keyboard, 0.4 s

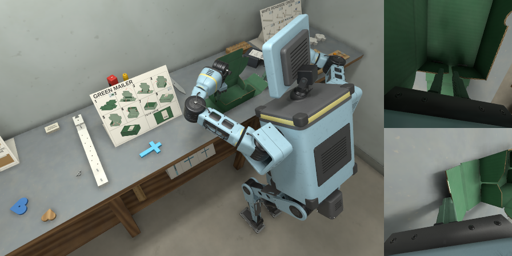R 469 1027 1237, -44 84 -30, -69 -54 -48, 0. L 145 980 1023, -1 100 2, 48 3 -87, 22. Base. Camera 1053, 0 78 62, 100 0 0

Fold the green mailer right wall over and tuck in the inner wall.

R> a31 r28 s22 k5 j7 z30 L> z4
